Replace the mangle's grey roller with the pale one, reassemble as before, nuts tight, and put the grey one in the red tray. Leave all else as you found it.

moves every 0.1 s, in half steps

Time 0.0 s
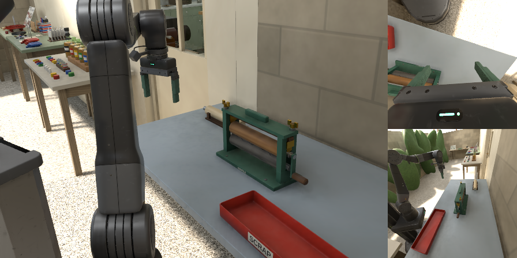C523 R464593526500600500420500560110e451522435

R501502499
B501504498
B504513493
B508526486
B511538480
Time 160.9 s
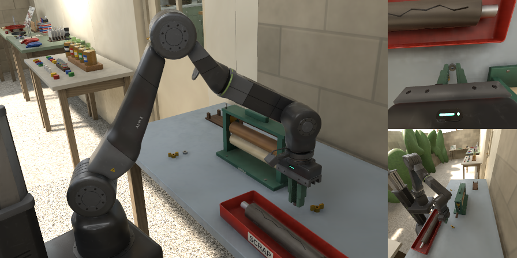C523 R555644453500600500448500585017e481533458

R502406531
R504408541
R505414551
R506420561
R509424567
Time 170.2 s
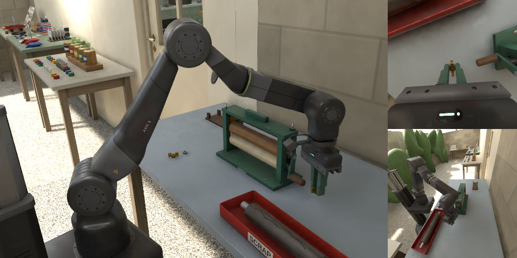C523 R569639457500600500467500594015e487538460

R489408535500462500500
R488412545500460500500
R485418553500460500500
R483426563500460500500
R482432570500460500500
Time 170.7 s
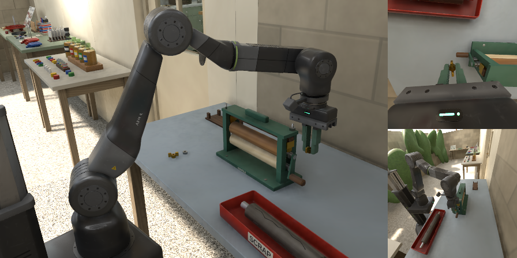C523 R566615471500600500434500575015e477532464

R480440577500460500500
R477450580500462500500
R480464575500470500500
R485478562501480501500
R489498541501490501500
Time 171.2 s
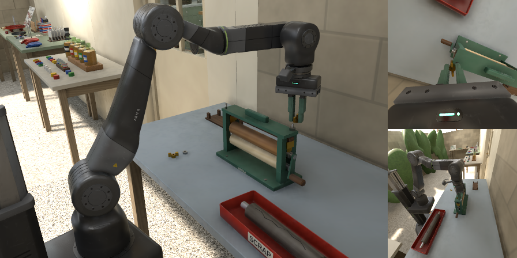C523 R561603491500600500415500552015e472530471

R493510524500496500500
R496510510
hold
hold
hold
hold
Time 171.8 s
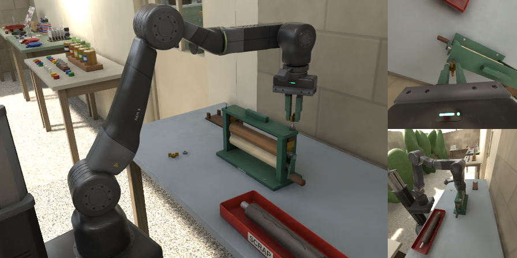C523 R561604494500600500414500550015e472530472

R499504499500508500500
R499508499500520500500
R499510499500530500500
R499510499500532500500
R499512499500532500500
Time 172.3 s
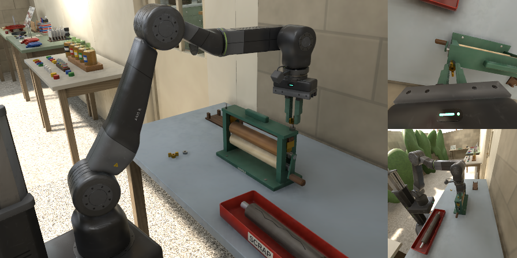C523 R561606494500600500427500568015e472531472

R500512500501532499500
R500512500501532499500
R499512499500532500500
R497508500500524500500
hold
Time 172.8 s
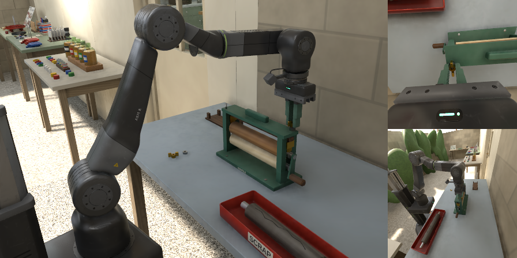C523 R561608494500600500447500585015e473531472

R499502499500502500500
hold
hold
R499502499500538500500
R499502499500578500500
R499502499500590500500
